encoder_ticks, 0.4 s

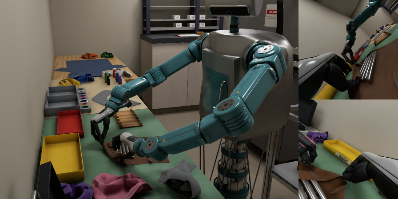R joints 59 20 -64 70 43 -40 42, 628 -47 45, 6 36 -93, 97 20 14, 0, tips 14 43 125, 21 50 125, 5 47 126. L joints 69 36 -100 73 24 22 44, 566 75 40, 30 -53 -79, -39 68 -61, 29, tips 15 -25 124, 21 -69 125, 4 -69 126. Torso joints 340. Base. Camera 749 1102 589, -27 -91 -31, -96 28 0
2719,2280,1317,2847,2534,1594,2529,0,14,43,125,21,50,125,5,47,126,2830,2462,913,2875,2322,2304,2548,29,15,-25,124,21,-69,125,4,-69,126,340,0,0,2048

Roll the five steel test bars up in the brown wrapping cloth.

2719,2281,1317,2847,2534,1594,2529,0,17,57,120,20,39,122,5,42,123,2833,2452,913,2868,2322,2300,2551,29,15,-25,124,21,-69,126,4,-69,125,340,0,0,2048
